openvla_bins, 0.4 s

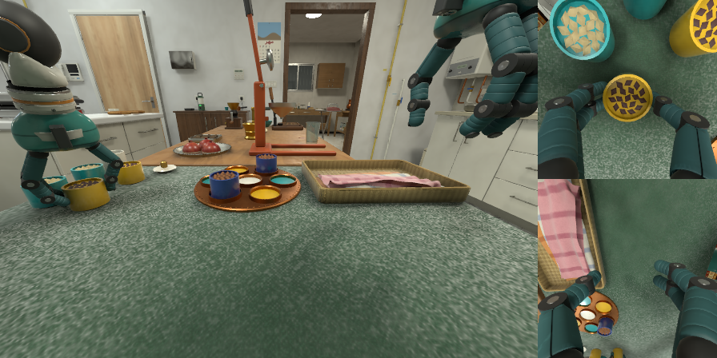R 217 -75 222, 0 93 38, 1 38 -93, 71, tips 0 -45 145, 12 44 146, -12 44 147. L -348 21 344, -15 84 51, 68 -29 68, 49, tips 0 34 145, 12 -33 146, -12 -31 146. Base. Head 0 22. Camera 182, 0 -93 -38

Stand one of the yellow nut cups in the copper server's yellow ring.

128 128 128 128 128 128 145 128 128 128 128 128 128 128 128 128 128 117 124 128 128 128 70 128 135 130 128 124 129 128 124 129 128 128 128 128 128
